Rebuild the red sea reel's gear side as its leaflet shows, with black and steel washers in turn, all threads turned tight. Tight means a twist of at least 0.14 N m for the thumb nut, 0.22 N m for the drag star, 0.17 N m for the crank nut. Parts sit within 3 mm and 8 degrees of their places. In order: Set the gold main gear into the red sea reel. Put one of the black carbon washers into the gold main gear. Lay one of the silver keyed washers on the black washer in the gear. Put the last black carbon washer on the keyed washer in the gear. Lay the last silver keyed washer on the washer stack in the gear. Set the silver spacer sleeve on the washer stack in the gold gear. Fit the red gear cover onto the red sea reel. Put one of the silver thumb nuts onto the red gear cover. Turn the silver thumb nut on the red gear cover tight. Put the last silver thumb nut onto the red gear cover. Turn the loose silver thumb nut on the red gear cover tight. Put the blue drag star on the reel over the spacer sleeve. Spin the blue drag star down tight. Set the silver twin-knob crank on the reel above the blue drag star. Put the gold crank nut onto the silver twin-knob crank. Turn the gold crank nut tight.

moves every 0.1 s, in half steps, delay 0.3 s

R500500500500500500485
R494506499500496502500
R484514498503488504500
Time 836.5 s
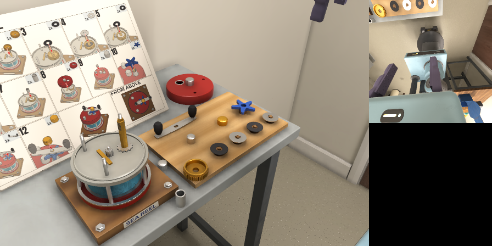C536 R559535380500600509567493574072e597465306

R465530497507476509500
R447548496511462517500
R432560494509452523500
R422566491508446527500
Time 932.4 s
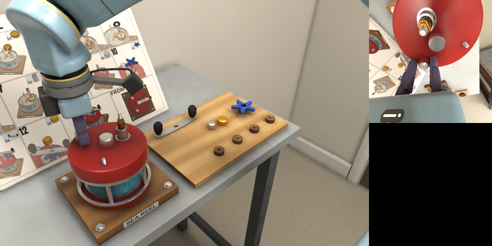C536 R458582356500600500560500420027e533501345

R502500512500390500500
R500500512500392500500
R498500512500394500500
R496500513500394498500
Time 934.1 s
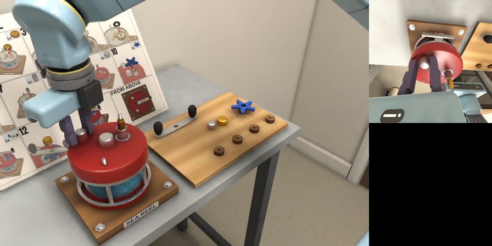C536 R457582361500600500555499583018e534506360

R505500493500602500500
R503500493500606500500
R501500492500608500500e497488466
R501500492500608500500e495488464
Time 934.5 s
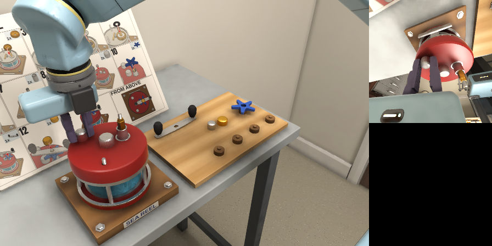C536 R458582360501600500592499539017e534504355

R499500492500608500500
R497500492502606500500
R497500494502606500500
R495500495500610500500
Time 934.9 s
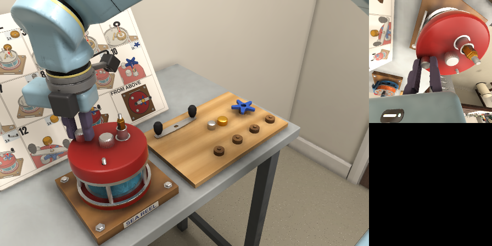C536 R458582358501600500592499460017e533501349

R493500495500612500500
R493500497500612500500
R494500499500612500500
R492500501500614500500
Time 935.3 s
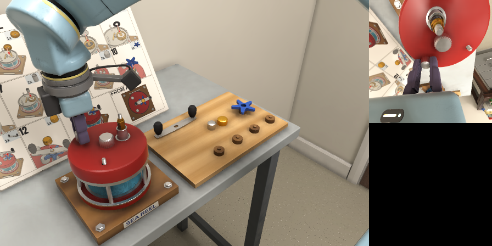C536 R457582357500600500533500406017e531502342

R492500501500612500500
R494500503500612500500
R495500505500614498500
R495500507500614498500
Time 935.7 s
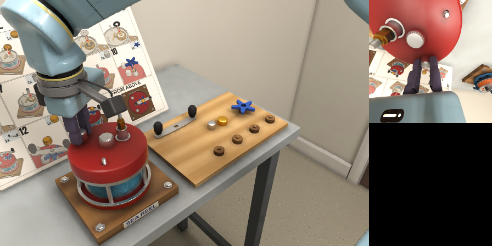C536 R455582357500600500452500413017e529503336

R497500507500612500500
R499500506500612500500e489514467
R501500506500612500500
R501498508500612500500
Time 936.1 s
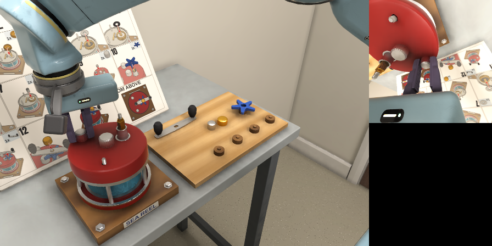C536 R454582359501600500402501479017e526506330

R503498506500610500500
R505498505500612500500
R507498505500614502500
R507498503500614502500
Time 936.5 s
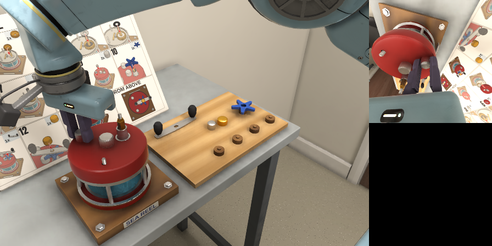C536 R454582361501600500426501567017e524509324

R508498501500614500500
R508500501500612500500
R508500499500614500500
R508498497502612500500
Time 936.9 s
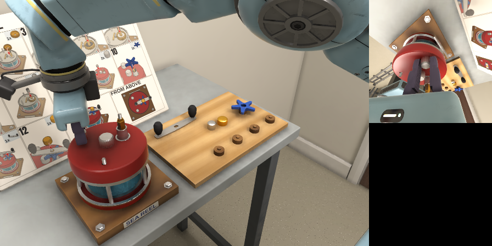C536 R456582362501600500491500600017e522512318

R507498495502600500500e490528463
R505500495502578500500e488534463
R504500497502550500500e488532472
R502498498500520500500
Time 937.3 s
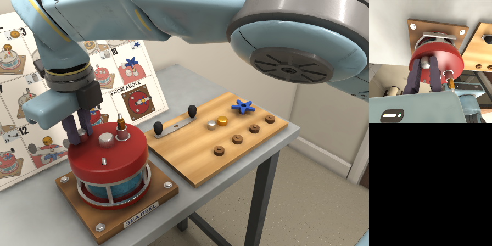C536 R458582361501600500568499573017e520517310

R500498500500504500500
hold
hold
R504498501500500500510
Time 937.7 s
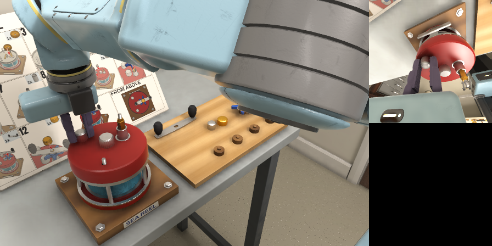C536 R458582361501600500587499549017e519522307

R507498503500496500500
R505498505500476500500
R499502506500450500500
R493502507500422500500
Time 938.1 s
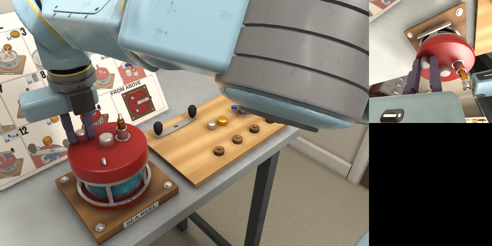C536 R459582361501600500586499550027e519521307

R491500507500400500500
R489498506500390500500
R486500504500388500500
R486500500500388500500
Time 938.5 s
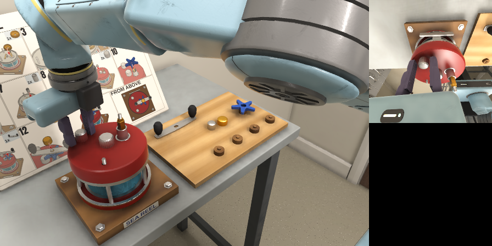C536 R458582362501600500548499588027e520517312

R488500498500388500500
R489500494500388500500
R491500491500386498500e506492523
R492500489500388498500
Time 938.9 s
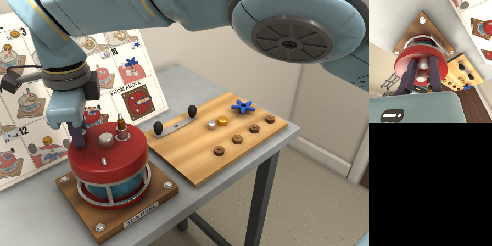C536 R455582362500600500466500594027e522512320

R494500489500388500500
R496498488500390500500
R500500488500388500500
R502502486500388500500
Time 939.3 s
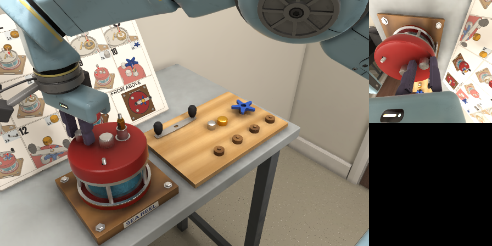C536 R453582360500600500407500536027e524510325

R504500489500390500500
R506500489500388498500
R509500491500388500500
R511500492500386500500
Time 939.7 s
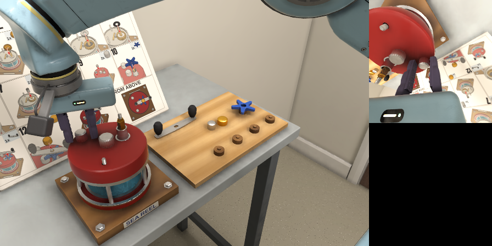C536 R453582357500600500411500454027e526506330

R514500496500390500500
R512500498500388500500
R514500502500386500500
R513500504500388500500
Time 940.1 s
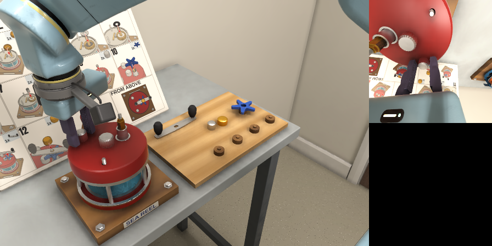C536 R455582356500600500475500403027e529503336

R511498506500388500500
R509498509500386500500e512494527
R507502509500388500500
R506502511500390500500
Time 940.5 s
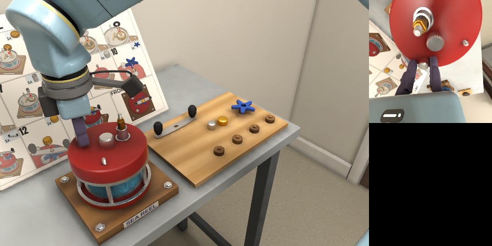C536 R458582356501600500556500417027e532501343

R504500514500392500500
R502500512500394500500
R498500512500394500500
R496500513500394500500
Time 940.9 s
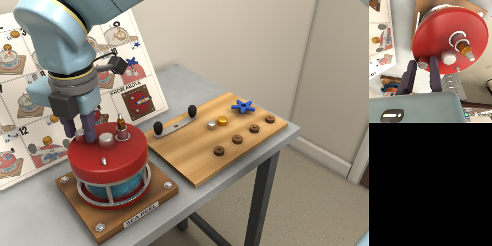C536 R459582359501600500599499486027e534501350

R494500511500396500500
R493500507500412500500
R493500505500428500500
R496500503500456500500
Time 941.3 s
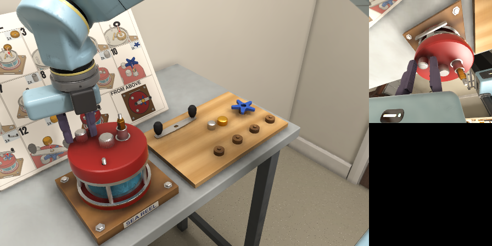C536 R458582361500600500574499567027e535503356

R498502502500482498500
R500500500
hold
R500500500500500500472
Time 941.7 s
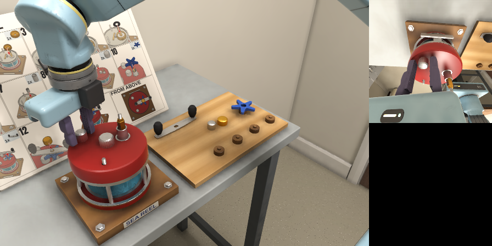C536 R458582362501600500553499585027e534505359

R498500498
R495500495
R497500494500516502500
R504500497500538502500
R504500497500564500500
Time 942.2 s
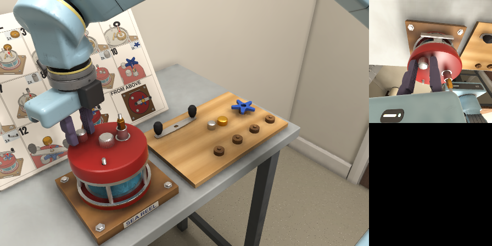C536 R457582361501600500553499585019e534506358

R505500495500588500500
R505500493500602500500
R505500493500604500500
R503500491500608500500
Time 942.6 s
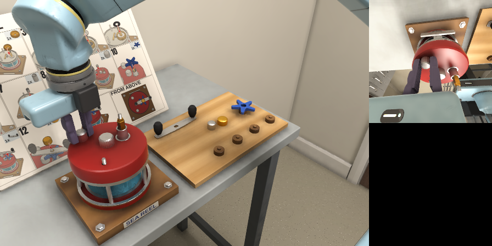C536 R458582360500600500579500561017e534504356

R501500492500610500500
R499500492500610500500
R497500492500608500500
R497500492500606500500
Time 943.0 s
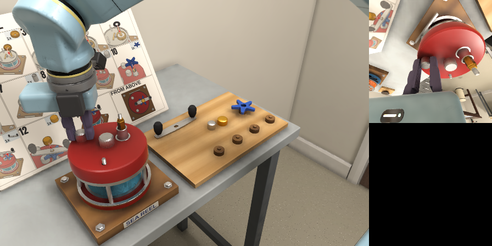C536 R458582359500600500599499486017e533502350

R495498493502610500500
R493498495502612500500e488504459
R493498497500612500500
R491498497500612500500
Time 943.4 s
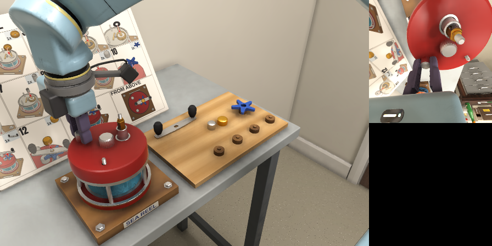C536 R457582357500600500557500418017e532501343

R492498499500614500500
R492498501500612500500
R492498503500614500500
R493498505500612500500
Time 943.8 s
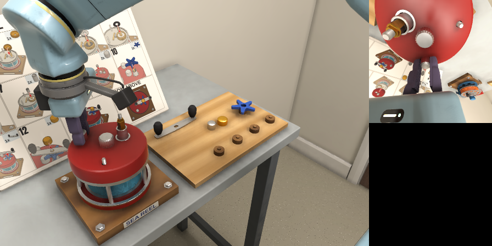C536 R456583357500600500476500403017e529503336

R495498507500612500500
R497498507500612500500
R499498508500614500500e487516468
R499498508500614500500
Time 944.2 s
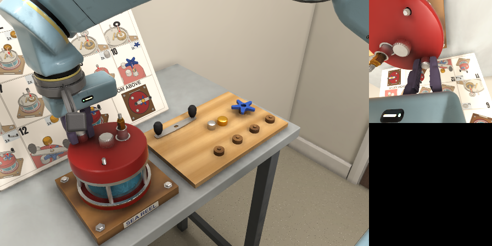C536 R454583358500600500411500454017e526506330

R501498508500612500500
R503498508500614500500
R505498507500612500500
R507498505500614500500
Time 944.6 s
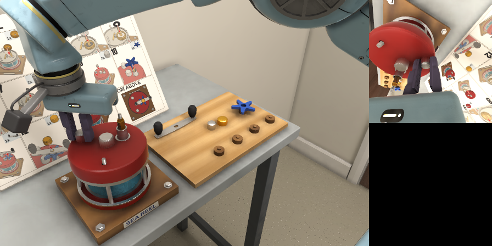C536 R454583360501600500407501537017e524509324

R509498505500614500500
R509498503500614500500
R510498500500614500500
R510498499500614500500
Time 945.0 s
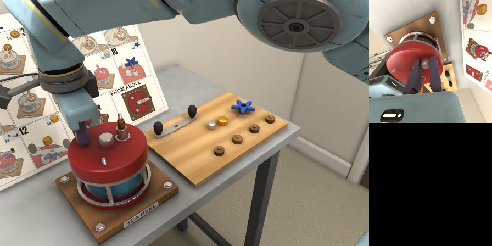C536 R455583361501600500467500594017e522513318

R510498497502612500500e488530461
R507498495502610500500e488534461
R505498495500586500500e490530471
R503498495500560500500e488534473
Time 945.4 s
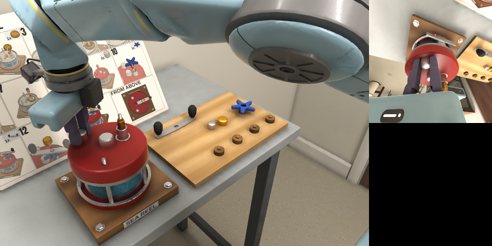C536 R457583362501600500550500587017e520518311

R500500500500480500500e503492508
R498500502
hold
hold
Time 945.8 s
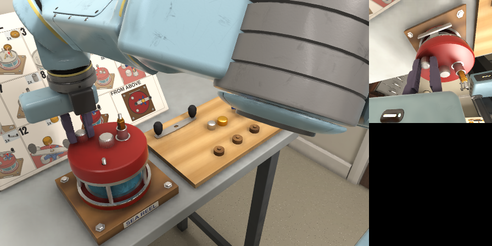C536 R458582361501600500587499550018e519522307

hold
R500500500500506500500
R500500500500514500500
R500500500500520500500
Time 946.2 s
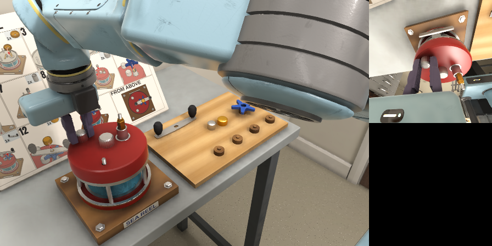C536 R458583361501600500578500563017e519520308

R500500500500496500500
hold
hold
R500500500500498500500
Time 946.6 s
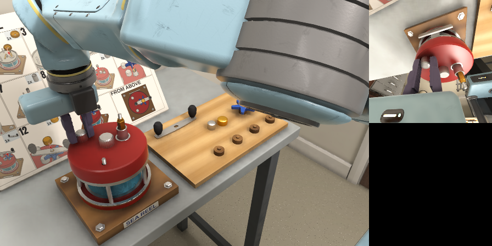C536 R458583361501600500581500559017e519521308

hold
R500500500500498500510
R500500500500498500509
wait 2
R502496500
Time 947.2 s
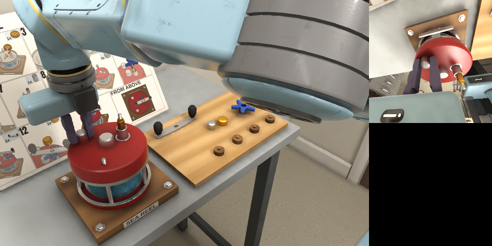C536 R458583361501600500579500561019e519520308

R502490502
R503474504500498500500
R500450502500488500500
R507430503500468500500
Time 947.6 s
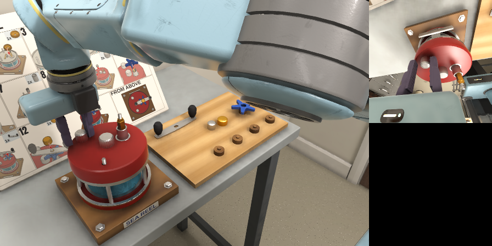C536 R458582361501600500579500562026e520520308

R518422511500436500500
R536434527500410500504
R557470544500402500500
R572508552500404498500
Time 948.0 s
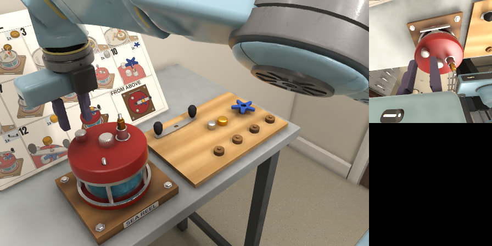C536 R459571362501600500566500575026e524511312

R579538555500412498500
R579552555500422500500
R577558557500428500500
R575556555500430500500
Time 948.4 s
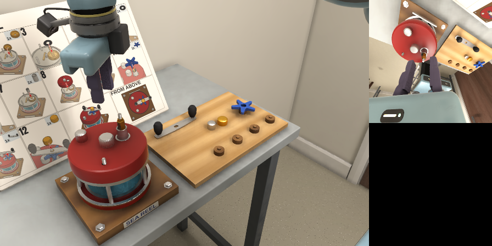C536 R472567371501600500501500600030e533497319

R577558555500430500500
R577556553500430500500
R577558553502430498500
R574556552502434498500
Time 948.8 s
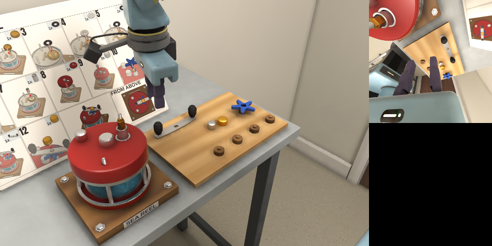C536 R489579383500600500448500586030e539491330

R566554547500442500500
R552550537500454500500
R532542522500472498500
R514530510500486498500
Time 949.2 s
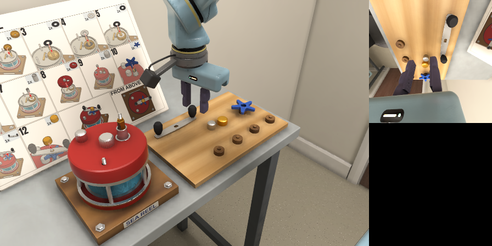C536 R505592394500600500413500550030e544490344

R505514503
hold
hold
hold
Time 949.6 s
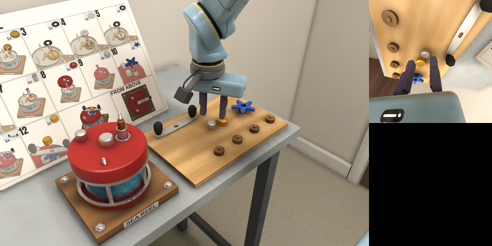C536 R512600398501600500405501532030e543492349

R500510500
R500520500
R500530502
R500532500
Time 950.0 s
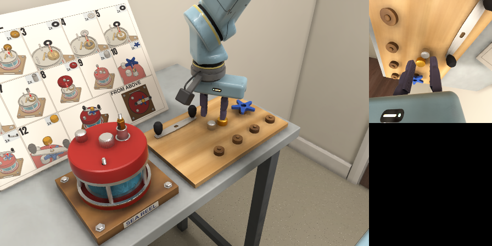C536 R512600398501600500405501532030e543492349

R502526498
R504514499
hold
hold
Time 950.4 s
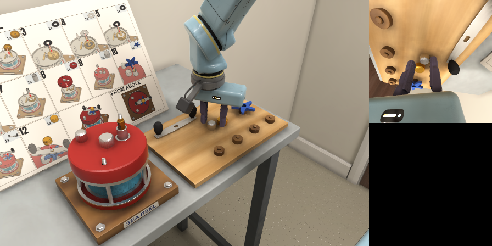C536 R512606398501600500405501533030e541495351

R500500500500500500469
hold
hold
hold
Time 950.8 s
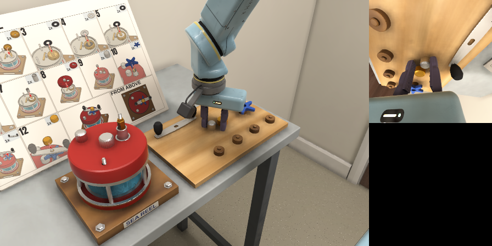C536 R512607398501600500405501533030e541495352

hold
hold
hold
hold
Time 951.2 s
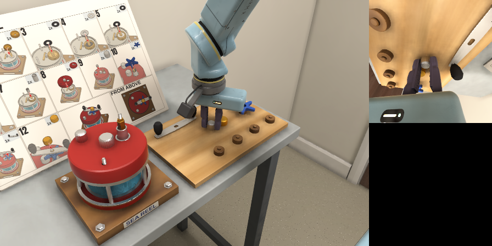C536 R512607398501600500405501533018e541495352

R500486500
R500472498500496500500
R499458490500482500500
R493452481500462500500
R487456468500434500500
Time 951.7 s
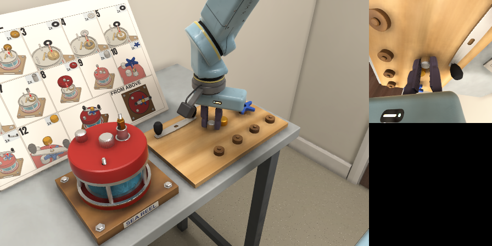C536 R512605398501600500405501532017e542493351

R483468456500414500500
R483474452500402500500
R483478452500402500500
R479478453500400500500
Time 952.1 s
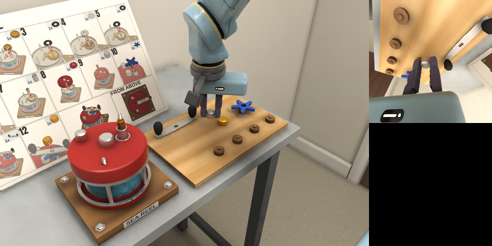C536 R510596393500600500400501495017e549487348

R476478451500400500500e517486493
R477478453500402500500
R477478453500400500500
R475478457500398500500
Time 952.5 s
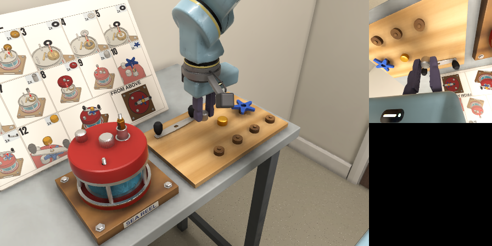C536 R505590381500600500437500422017e554483347

R473478457500400500500
R471478458500400500500
R472478460498400500500
R470478462498400500500
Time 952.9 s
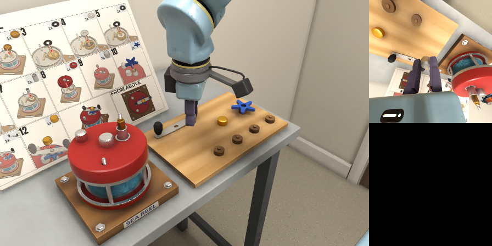C536 R501586373500600500498500400017e557481348

R466478463500400500500
R464478465500400500500
R460478465500400500500
R459480470500402500500
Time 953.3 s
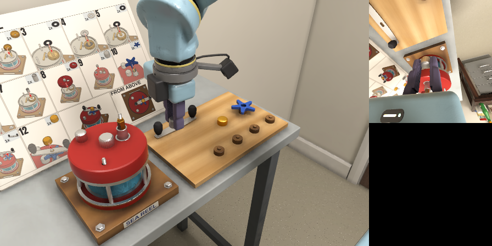C536 R494581364500600499567499426017e557481350

R457478470500398500500
R457480472498400500500
R455478472498402500500e477520508
R453482473500400500500
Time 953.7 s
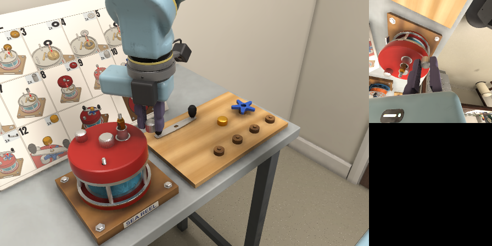C536 R484576356501600500600499503017e554484353

R453486471500402500500
R458502474500410500500
R466518479500424500500
R478526485500450500500
